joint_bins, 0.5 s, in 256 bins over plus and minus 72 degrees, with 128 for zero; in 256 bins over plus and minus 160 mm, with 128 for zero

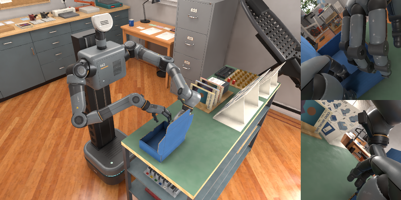R joints 27 30 -46 118 10 -59 36, 564 20 918, 31 18 -93, 79 49 36, 61, tips 17 8 123, 27 86 125, 6 86 124, -16 88 121. L joints 75 32 -66 58 112 -66 -59, 667 26 895, 0 -1 -100, 1 100 -1, 3, tips 17 -49 121, 25 -68 124, 6 -69 123, -15 -69 120. Torso joints 621. Base. Camera 1149 -771 1786, -53 61 -59, 75 67 1

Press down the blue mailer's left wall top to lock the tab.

127 128 127 126 128 130 128 163 128 128 128 128 128 128 128 128 128 129 125 128 127 125 128 123 128 128 125 0 128 128 130 128 128 128 128 128 128 128 128 127 127 128 128 128
